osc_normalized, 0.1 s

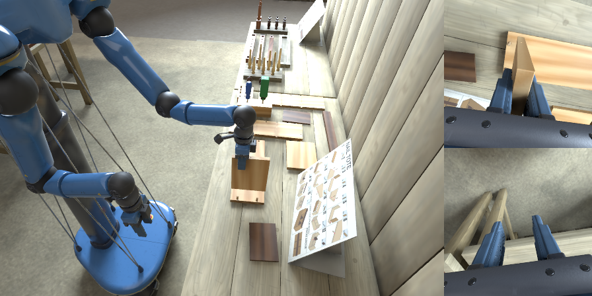R 324 -243 120, 12 -1 -99, 1 100 -1, 41. L 623 27 202, 0 0 -100, -5 100 0, 20. Base. Camera 676 -706 993, -12 71 -69, 99 17 -1

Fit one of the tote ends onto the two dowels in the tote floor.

[0.000, 0.000, 0.000, 0.000, 0.000, 0.000, 0.12, 0.000, -0.038, -0.022, 0.000, 0.002, 0.007, 0.99, 0.000, 0.000, 0.000]
